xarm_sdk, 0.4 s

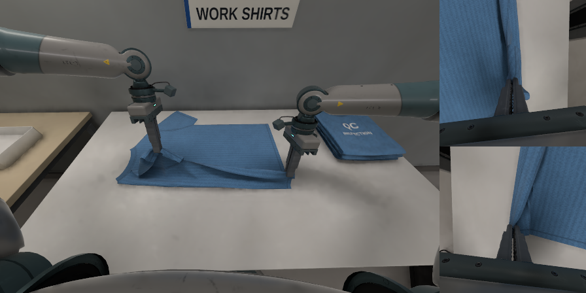R 428 -235 69, -31 -2 -95, 95 7 -31, 5. L 457 240 142, -31 -2 -95, -95 -7 32, 3. Base. Head 3 49. Camera 133 4 536, 66 3 -75, 5 -100 0
right.set_servo_cartesian([428.3, -235.3, 68.6, -161.7, 0.0, 94.3])
right.set_gripper_position(30)
left.set_servo_cartesian([456.6, 240.4, 142.2, 161.6, 0.0, -85.6])
left.set_gripper_position(22)
base.move(0.0, 0.0, 0.0)
head.move(3.0, 48.7)

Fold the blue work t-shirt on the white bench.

right.set_servo_cartesian([441.6, -232.3, 61.7, -154.1, -0.2, 94.8])
right.set_gripper_position(44)
left.set_servo_cartesian([488.9, 244.1, 118.9, 154.3, 0.1, -85.6])
left.set_gripper_position(0)
base.move(0.1, 0.0, 0.0)
head.move(2.8, 48.7)
